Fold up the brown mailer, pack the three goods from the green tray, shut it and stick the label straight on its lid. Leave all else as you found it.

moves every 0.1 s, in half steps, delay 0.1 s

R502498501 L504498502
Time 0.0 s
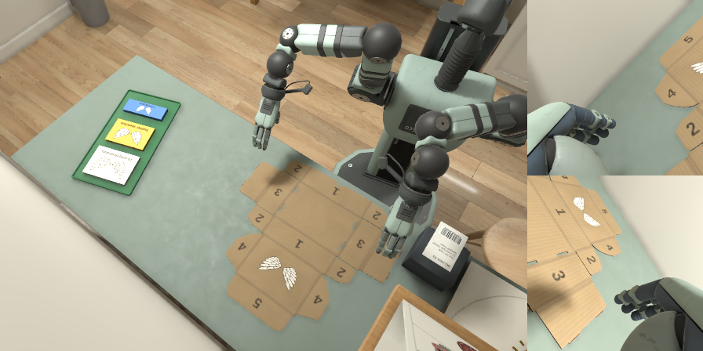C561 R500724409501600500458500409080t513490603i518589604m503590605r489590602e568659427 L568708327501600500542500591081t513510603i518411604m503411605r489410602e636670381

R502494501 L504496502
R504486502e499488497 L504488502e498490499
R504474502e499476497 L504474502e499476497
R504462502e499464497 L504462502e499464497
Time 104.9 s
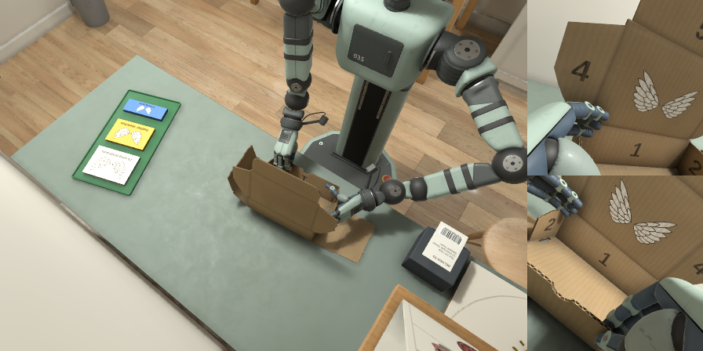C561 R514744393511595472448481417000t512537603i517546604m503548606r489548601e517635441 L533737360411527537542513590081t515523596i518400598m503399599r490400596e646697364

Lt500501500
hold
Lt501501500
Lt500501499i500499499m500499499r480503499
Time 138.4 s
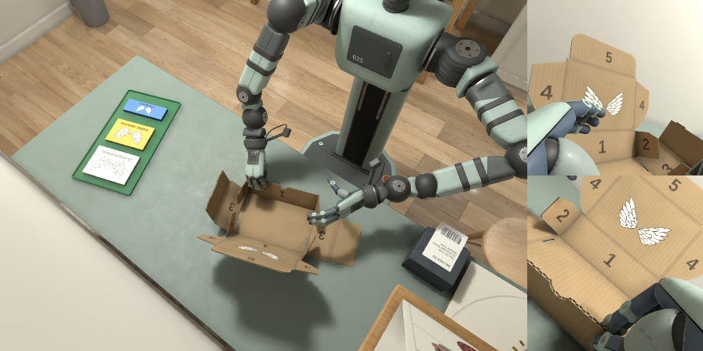C561 R496744379519596478472484405000t514533604i518543606m506543604r490543602e512643437 L531722358414528543547510588081t512526594i518396595m504395596r490395593e649688364

R543500544500522500500e510472516
R541500543502522501500e516476512
R541500543503522499500e521480508
R543500544501522498500e522486504
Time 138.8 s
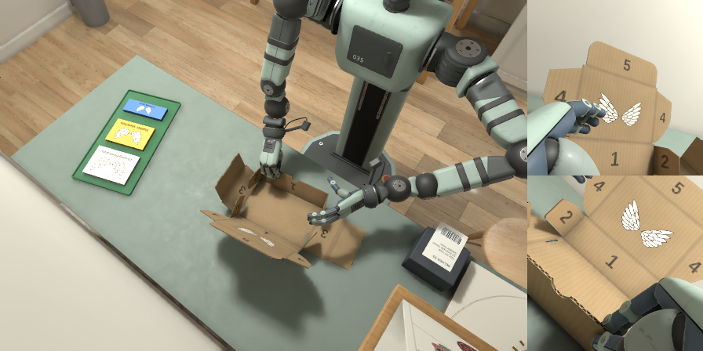C561 R505744387515596475456484411000t514533604i518543606m506543604r490542601e515637441 L531722358414528543547510588081t512526594i518396595m504395596r490395593e649688364

R543502544500522500500e522490500
R540502540502520501500e520498496
R525508526502512501500e506508492
R508516511e487518489
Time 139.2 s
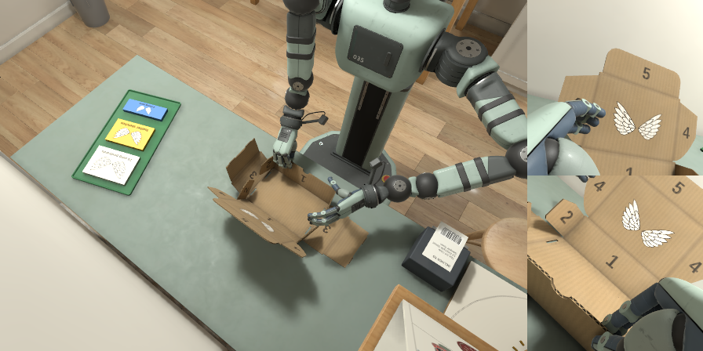C561 R515744395511596473444484419000t514533604i518543606m506543604r490542601e520634441 L532722358414528543547510588081t512526594i518396595m504395596r490395593e649688364

R498518499504500497500e471518495
R494520495507500495500e464516500
R491520491511500492500
R490522488512500493500
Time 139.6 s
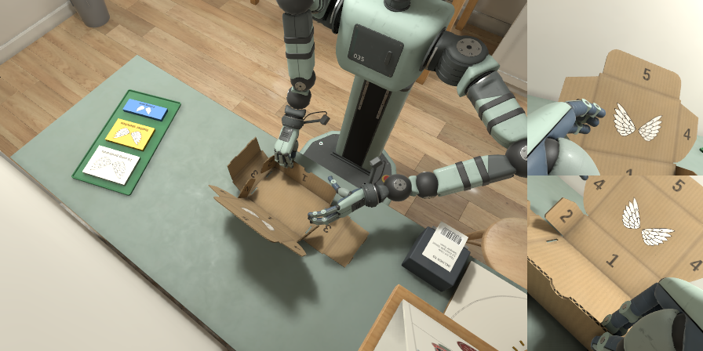C561 R515744395513596474443486419000t514533604i518542605m506543604r490542601e516635442 L532722358414528543547510588081t512526594i518396595m504395596r490395593e649688364

R488522488514500494500
R490522488514500494500
R491524491512500495500
R493524492
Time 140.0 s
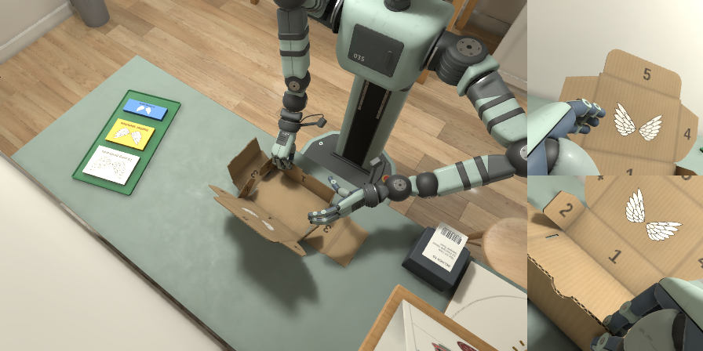C561 R513744393517597481442494419000t514532605i518541605m505541603r490540600e513634444 L532722358414528543547510588081t512526594i518396595m504395596r490395593e648688364

R496522496505500498500
hold
hold
R499522502
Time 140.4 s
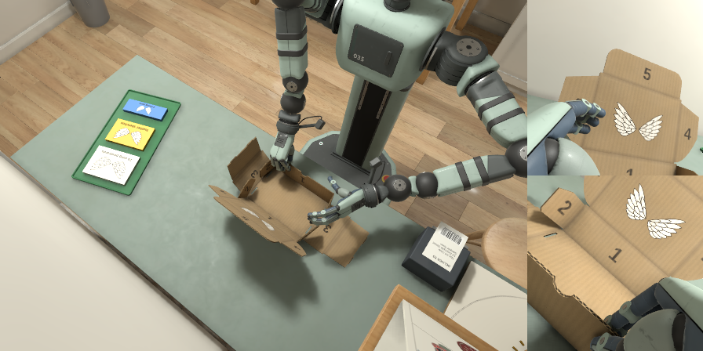C561 R512744392518597483442496419000t514532605i518541605m505541603r490540600e512634444 L532722358414528543547510588081t512526594i518396595m504395596r490395593e649688364

L496500498500502500500
L487500494500510500500
L480498490500516500500
L485498495500512500500
hold
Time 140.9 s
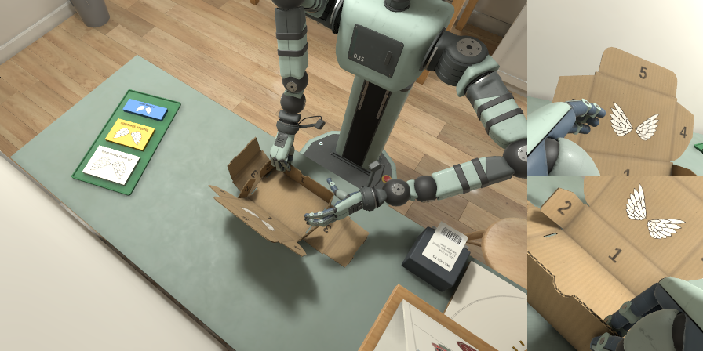C561 R512744392518597483442496419000t514532605i518541605m505541603r490540600e512634444 L530722357417528548552510585081t512526594i518396595m504395596r490395593e646688363

L498500499500502500500
L498500499
hold
hold
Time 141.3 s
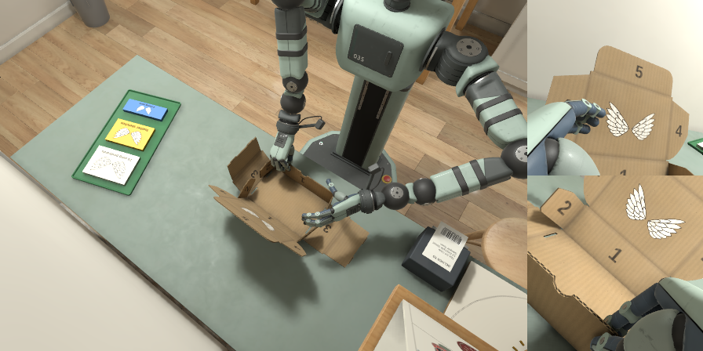C561 R512744392518597483442496419000t514532605i518541605m505541603r490540600e512634444 L529722357418527550555510583081t512526594i518396595m504395596r490395593e646688363

hold
L498502499
L496502498
hold
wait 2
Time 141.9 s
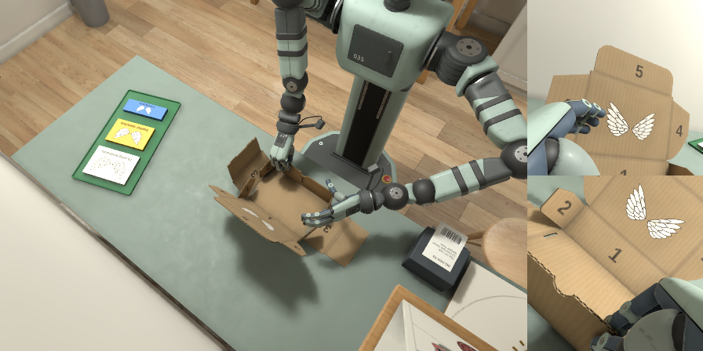C561 R512744392518597483442496419000t514532605i518541605m505541603r490540600e512634444 L529722357418528550554510583081t512526594i518396595m504395596r490395593e645688363

L492518494506500496500
L485536486512500493500
L482544482513500491500
L484544483511500492500
